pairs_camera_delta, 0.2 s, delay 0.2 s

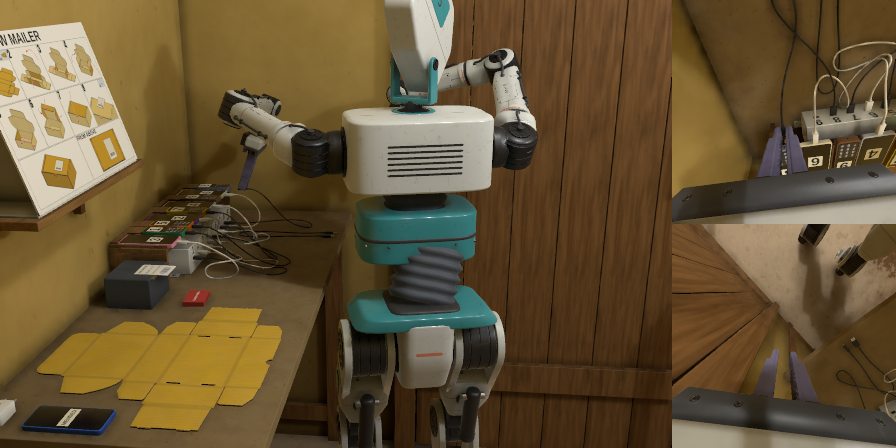R 157 -143 2233, -8 89 45, -85 18 -50, 20. L -285 -119 2293, -33 89 33, -12 30 -95, 8. Base. Camera 703, -2 -95 -31

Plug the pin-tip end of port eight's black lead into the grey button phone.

R: position x=+0 y=+0 z=+0 | L: position x=-6 y=-2 z=+4 rotation rx=+0.3 ry=-0.1 rz=+0.5 grip=-8 | base forward=+0 left=+0 turn_left=+0.0
